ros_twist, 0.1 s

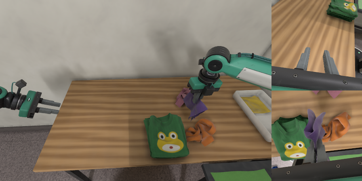R 493 -295 984, -1 -1 -100, 5 -100 1, 4. L 514 345 942, 14 -81 -57, -98 -18 1, 32. Base. Head -3 46. Camera 135 -4 1432, 69 -4 -72, -5 -100 0

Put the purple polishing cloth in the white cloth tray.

right_twist: {linear: {x: -0.021, y: -0.212, z: -0.007}, angular: {x: -0.03, y: 0.02, z: 0.04}}
right_gripper: {position: 0.000}
left_twist: {linear: {x: 0.000, y: 0.000, z: 0.000}, angular: {x: 0.00, y: 0.00, z: 0.00}}
left_gripper: {position: 0.032}
cmd_vel: {linear: {x: 0.000, y: 0.000}, angular: {z: 0.00}}
head: {pan: 0.00, tilt: 0.00}
